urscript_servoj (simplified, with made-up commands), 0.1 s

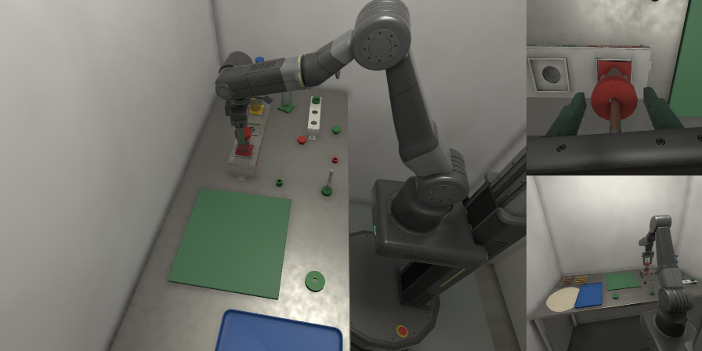R joints 6 42 67 0 71 168, 628 -127 161, 0 0 -100, -10 99 0, 70. Torso joints 466. Base. Camera 433 556 824, 12 -61 -78, -99 -17 -2
servoj([0.1067, 0.7358, 1.1632, -0.0025, 1.2383, 2.9329])
rq_move(94)
set_torso([0.466])
set_base([0.000, 0.000, 0.0000])

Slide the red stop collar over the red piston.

servoj([0.1070, 0.7175, 1.1487, -0.0025, 1.2711, 2.9332])
